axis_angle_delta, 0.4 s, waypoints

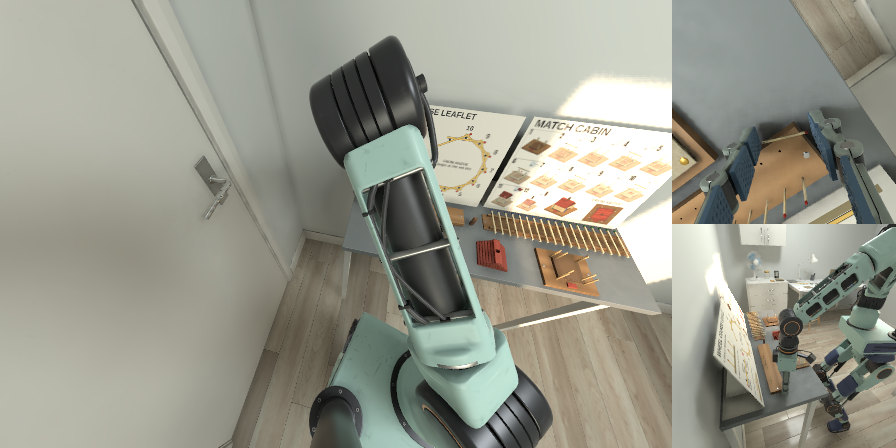R 463 279 34, 1 -1 -100, 13 99 -1, 52. Camera -19 168 650, 48 26 -84, 47 -88 0

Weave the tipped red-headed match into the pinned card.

position: 0.0 0.0 0.0; rotation: -0.37 0.23 0.90 0.1; gripper: 4.2
